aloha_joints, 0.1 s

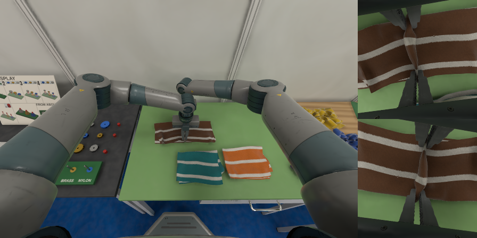R joints 80 11 -101 69 -94 75 59, 686 -31 828, -1 0 -100, -1 100 0, 10. L joints 83 10 -107 92 81 -72 85, 563 -32 829, 1 0 -100, 1 -100 0, 5. Torso joints 742. Base. Head 0 48. Camera 136 0 1465, 67 0 -75, 0 -100 0
[1.455, 0.172, -1.872, 1.614, 1.419, -1.258, 1.492, 0.04, 1.404, 0.200, -1.761, 1.211, -1.647, 1.306, 1.023, 0.08, 0.742, 0.000, 0.000, 0.000, 0.001, 0.838]

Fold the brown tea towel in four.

[1.470, 0.182, -1.854, 1.626, 1.444, -1.270, 1.484, 0.00, 1.424, 0.208, -1.754, 1.232, -1.637, 1.323, 1.032, 0.05, 0.742, 0.000, 0.000, 0.000, 0.001, 0.838]
